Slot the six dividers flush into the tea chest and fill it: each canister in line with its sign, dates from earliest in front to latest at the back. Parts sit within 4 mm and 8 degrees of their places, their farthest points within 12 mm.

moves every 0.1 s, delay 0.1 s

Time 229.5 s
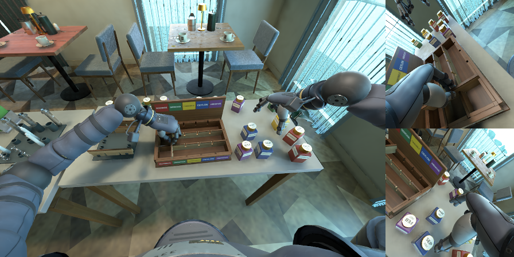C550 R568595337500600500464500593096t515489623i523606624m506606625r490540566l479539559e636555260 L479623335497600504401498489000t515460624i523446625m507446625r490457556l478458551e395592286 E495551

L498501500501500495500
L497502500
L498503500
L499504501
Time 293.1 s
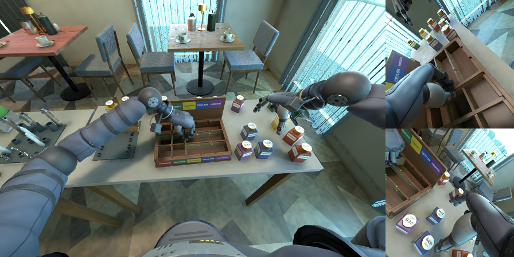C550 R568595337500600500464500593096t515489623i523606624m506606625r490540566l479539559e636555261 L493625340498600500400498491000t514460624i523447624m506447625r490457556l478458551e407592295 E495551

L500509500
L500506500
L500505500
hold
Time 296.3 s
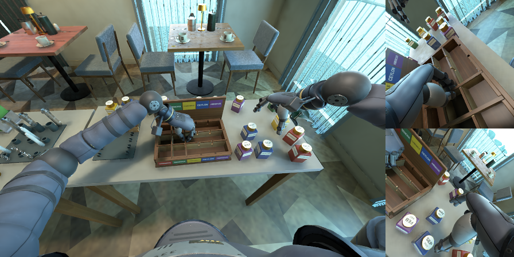C550 R568595337500600500464500593096t515489623i523606624m506606625r490540566l479539559e636555261 L493627340498600500400498491000t514460624i523447624m507447625r490457556l478458551e407593295 E495551

L500499500500500500500t500501500i501499500m500499500
L500491500t500502500i503498500m499498500
L499482499500499500500t500503499i501497499m500497499
L495471498500494500500t500503499i500496500m500496499
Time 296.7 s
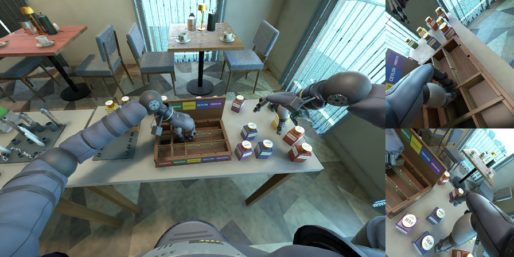C550 R568595337500600500464500593096t515489623i523606624m506606625r490540566l479539559e636555260 L493624340498600500400498491004t514463625i523444625m507444625r490457556l478458551e407591295 E495551

L489465497500488500500t500505500i500494501m500496500r500501502l500501501
L480467495500484500500t501507500i501493501m500494501r500502506l501503503
L472473494500482499500t501505500i501496500r500501504l501503504
L465481495500482499500t501502500i501498500r500502506l501502506e470488483
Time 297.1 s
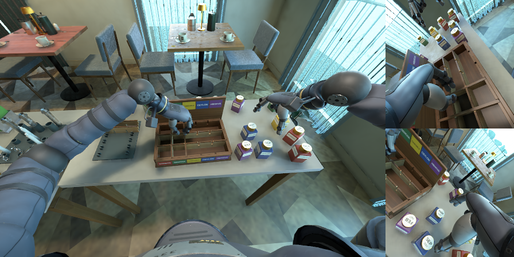C550 R568595337500600500464500593096t515489623i523606624m506606625r490540566l479539559e636555261 L488612339498600500403498476014t514468624i523439625m507440625r490458558l478459552e401587294 E495551

L462487496500483500500r500501505
L460491499500483500500l500500503
L459495501499482500500r500500502l500500502
L457499504499482500500r500500501
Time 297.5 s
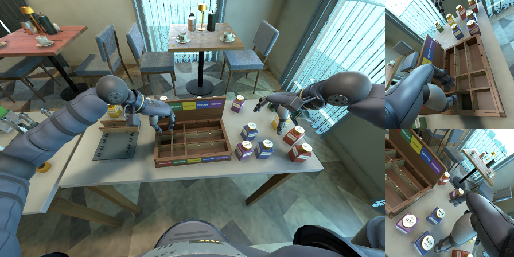C550 R568595337500600500464500593096t515489623i523606624m506605625r490540566l479539559e636555261 L472605337499600500413499451019t515470624i524436625m507437626r490460565l479461558e388583285 E495551

L457502506500482500500
L457504509500482500500
L457505512500483500500
L458507515500483500500
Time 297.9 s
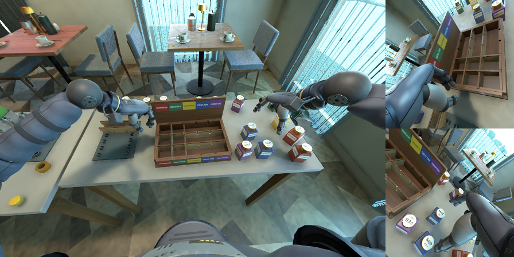C550 R568595337500600500464500593096t515489623i523606624m506606625r490540566l479539559e636555261 L451606341499600499432499426019t515470624i524436625m507437626r490460566l478461559e376580272 E495551

L460508517500482500500
L462510519500482500500
L463511521500482501500
L464512523500482501500
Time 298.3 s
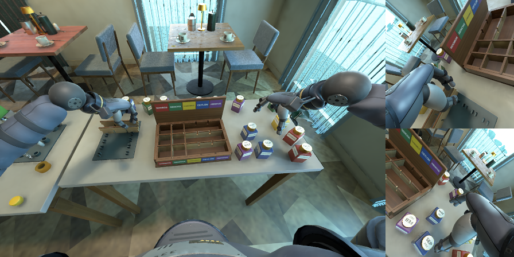C550 R568595337500600500464500593096t515489623i523606624m506605625r490540566l479539559e636555261 L433610348500600499454499411019t515470624i524436625m507437626r490460566l478461559e373579267 E495551

L467511525501483500500
L471512525501483500500
L475512524500482500500
L481511520500483501500
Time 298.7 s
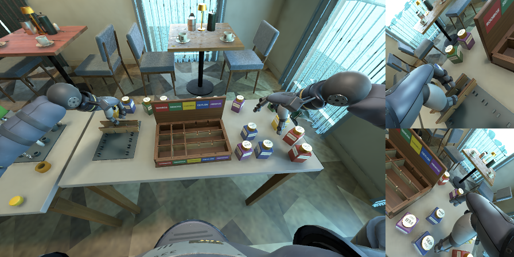C550 R568595337500600500464500593096t515489623i523606624m506606625r490540566l479539559e636555261 L421614358500600499476499403019t515470624i524436625m507437626r490460566l478461559e374580267 E495551

L486509516501485501500
L492507510501488500500
L496504505501492500500
L499502502500496501500
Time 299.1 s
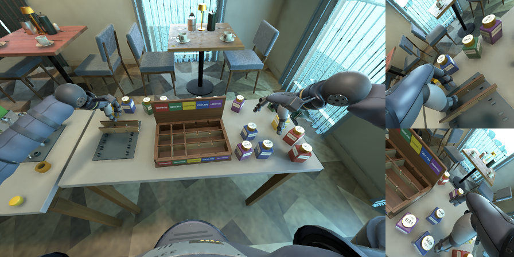C550 R568595337500600500464500593096t515489623i523606624m506605625r490540566l479539559e636555261 L414619365500600500500500400019t515470624i524436625m507437626r490460566l478461559e377583270 E495551

hold
L500500500500500500500
hold
hold
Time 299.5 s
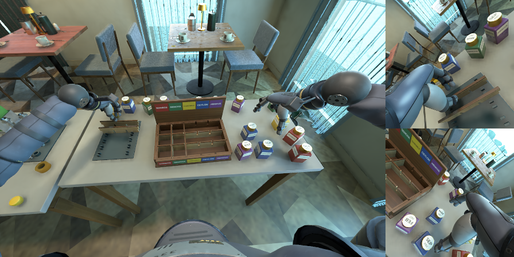C550 R568595337500600500464500593096t515489623i523606624m506606625r490540566l479539559e636555261 L414619366500600500502500400019t515470624i524436625m507437626r490460566l478461559e377583271 E495551

hold
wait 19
L501507499e499499499
L501515499
L500517500
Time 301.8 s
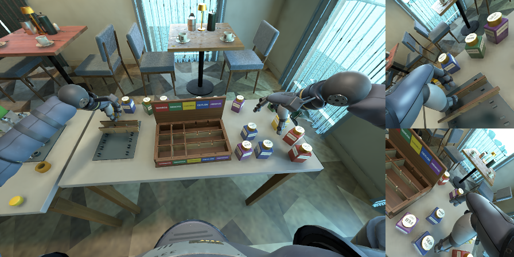C550 R568595337500600500464500593096t515489623i523606624m506606625r490540566l479539559e636555261 L414621366500600500502500400019t515470624i524436625m507437626r490460566l478461559e377583270 E495551

L500515500t500496500i500503500m500505500
L500510500t500495500i500504500m500506500
L500505500t500495500i500504500m500506499
L500502500t500496500i500504500m500506499
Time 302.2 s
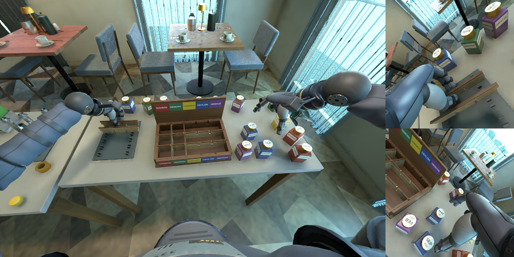C550 R568595337500600500464500593096t515489623i523606624m506605625r490540566l479539559e636555261 L414626366500600500502500400013t515467624i524439625m507441626r490460566l478461559e378585270 E495551

Lt500496500i500504500m500506500
Lt500496500i500504500
Lt499500500i500505500m499500500
Li500505500
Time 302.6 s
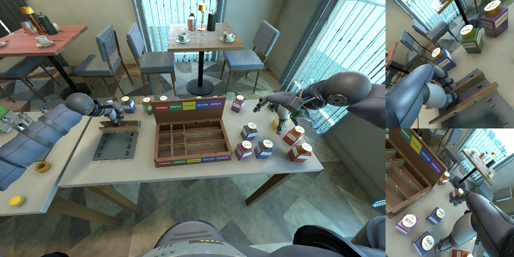C550 R568595337500600500464500593096t515489623i523606624m506605625r490540566l479539559e636555261 L414627366500600500502500400004t515464625i524444625m507446626r490460566l478461559e378585270 E495551

Lt500500499i500505500
Lt501491497i499501499m500505498
Lt502483495i498503498m500508497r500500497l501499498
Lt502480493i498505497m500510496
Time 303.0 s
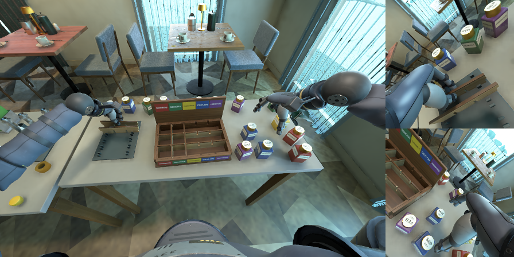C550 R568595337500600500464500593096t515489623i523606624m506606625r490540566l479539559e636555261 L414627366500600500502500400002t515463624i524447626m506446625r490460566l478461559e378585270 E495551

L500498500t502482494i498508497r500500497l501499497
L500491500i498509496r500500497
L500482499t501484494l500500498
L502470495500504500500r500500497l500500498
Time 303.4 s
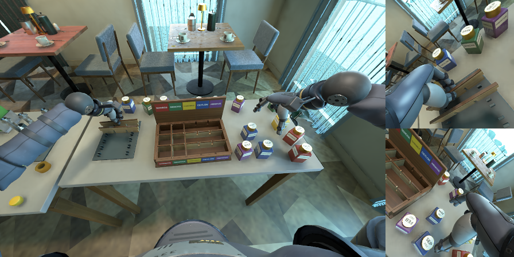C550 R568595337500600500464500593096t515489623i523606624m506605625r490540566l479539559e636555261 L414624366500600500502500400000t516461624i524446625m507447626r490459562l479460556e377584270 E495551

L504462490500509500500
L508460481500512500500i498507497r500499497l500499498
L514463472500514500500
L519468466500515500500m498510495r500499498l500499498
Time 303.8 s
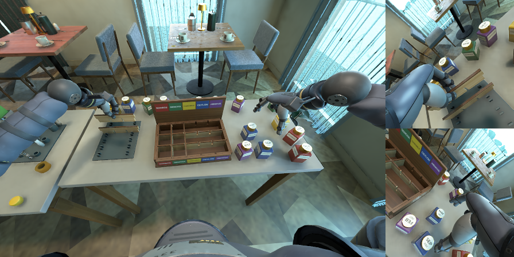C550 R568595337500600500464500593096t515489623i523606624m506606625r490540566l479539559e636555261 L417609359500600500488500401000t516461624i523446625m507447626r490459559l478460553e373577267 E495551

L523474463500516499500
L528481463500516499500i499508497r500499498l500499498
L532486463499516500500
L536490465499517500500e497494497
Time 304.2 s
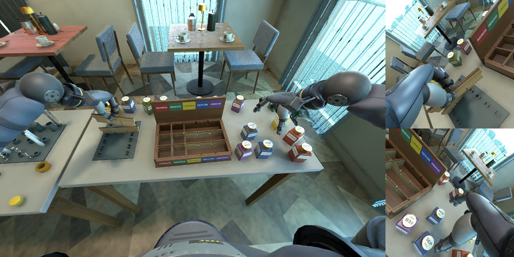C550 R568595337500600500464500593096t515489623i523606624m506605625r490540566l479539559e636555261 L428598344500600501465501406000t516462624i523445625m506447626r490458557l478458551e369573262 E495551

L539493468499517499500
L542497472499517499500
L545500477500518500500
L547503483500518500500
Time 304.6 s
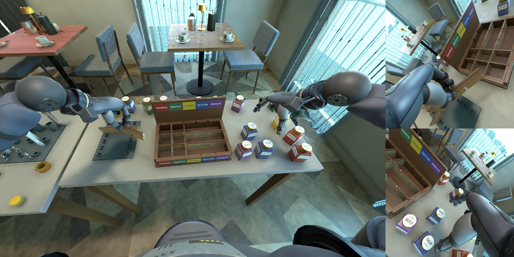C550 R568595337500600500464500593096t515489623i523606624m506606625r490540566l479539559e636555261 L445596330500600500443500418000t516462624i524445625m506447626r490458556l478458551e371574266 E495551

L549505488500517500500
L550508493499517499500
L550509498499517499500
L549510504500517500500
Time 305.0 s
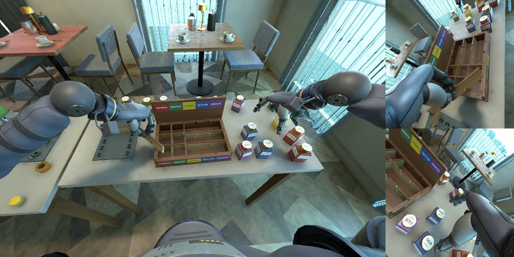C550 R568595337500600500464500593096t515489623i523606624m506606625r490540566l479539559e636555261 L466599325500600500423500436000t516462624i524445625m506447626r490458556l478458551e382581280 E495551

L548512509500516500500
L547513513500516499500
L546514517501516499500
L544515520501516500500
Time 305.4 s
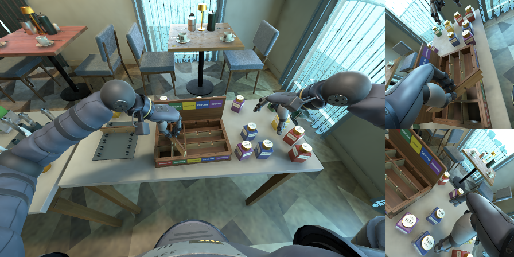C550 R568595337500600500464500593096t515489623i523606624m506605625r490540566l479539559e636555261 L487604330500600499410500457000t516461624i524445625m506447626r490458556l478458551e399586293 E495551

L541516522500516500500
L534515521500516499500
L526514518501514499500
L515512512501511499500
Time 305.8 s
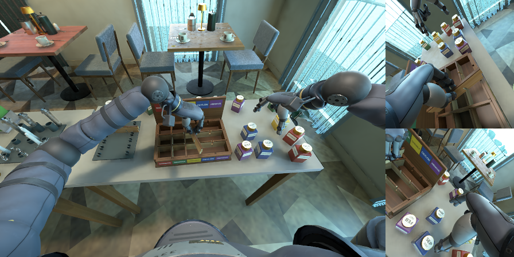C550 R568595337500600500464500593096t515489623i523606624m506605625r490540566l479539559e636555261 L502610338500600499402500478000t516461624i524445625m506447626r490458556l478458551e412587300 E495551

L506508505501508499500
L501503502
L500501500500501500500
hold
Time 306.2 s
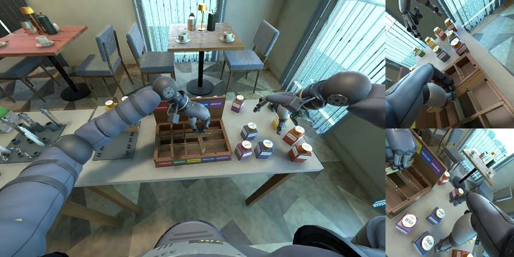C550 R568595337500600500464500593096t515489623i523606624m506605625r490540566l479539559e636555261 L507614341500600500400500490000t516462624i524445625m506447626r490458556l478458551e418588302 E495551

Lt500484494m499510494r500499500
hold
hold
hold
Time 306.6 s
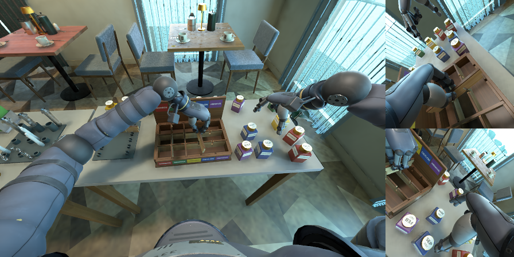C550 R568595337500600500464500593096t515489623i523606624m506606625r490540566l479539559e636555261 L507614341500600500400500490000t516462624i524445625m506448625r490457556l478458551e418588302 E495551

hold
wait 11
Lt499485494i499507497
hold
hold
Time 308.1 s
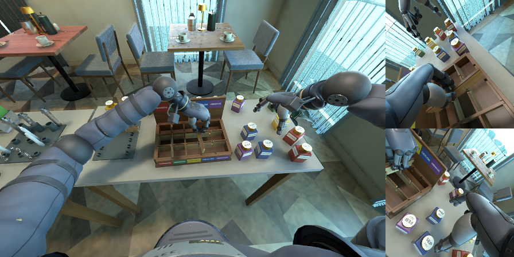C550 R568595337500600500464500593096t515489623i523606624m506606625r490540566l479539559e636555261 L507614341500600500400500490000t515462624i524446625m506448625r490457556l478458551e418588302 E495551

hold
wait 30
L500502500502505498500
L499504500504509496500
L499506501503506497500
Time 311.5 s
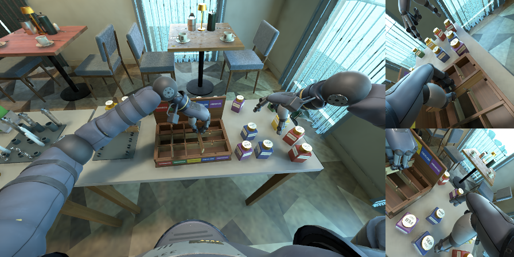C550 R568595337500600500464500593096t515489623i523606624m506605625r490540566l479539559e636555261 L507615341502600502400502495000t515462624i524446625m506448625r490457556l478458551e417589302 E495551

L499506500
L500507500500501500500
L500509500
L500511500
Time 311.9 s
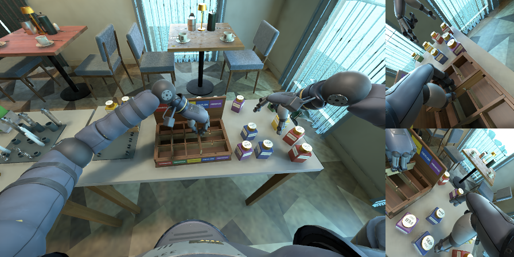C550 R568595337500600500464500593096t515489623i523606624m506606625r490540566l479539559e636555261 L507617341504600504400504499000t515462624i524446625m506448625r490457556l478458551e417590301 E495551

L500513500
L500512499
L499509500t501485495i498506498m499510495
hold
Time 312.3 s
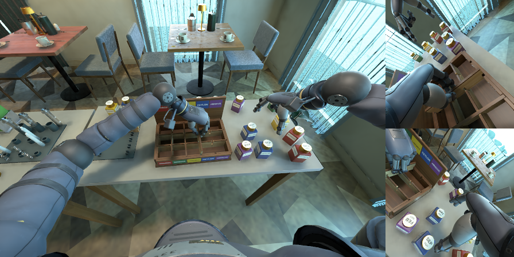C550 R568595337500600500464500593096t515489623i523606624m506606625r490540566l479539559e636555261 L507619341505600504400505500000t515462624i524446625m506448624r490457556l478458551e417591300 E495551

hold
hold
hold
hold
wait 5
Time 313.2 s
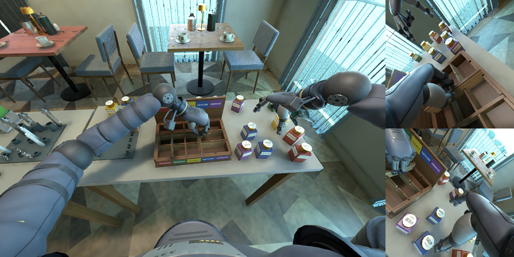C550 R568595337500600500464500593096t515489623i523606624m506606625r490540566l479539559e636555261 L507620341505600504400505500000t515462624i524446625m506448625r490457556l478458551e417591300 E495551

hold
hold
hold
hold
hold
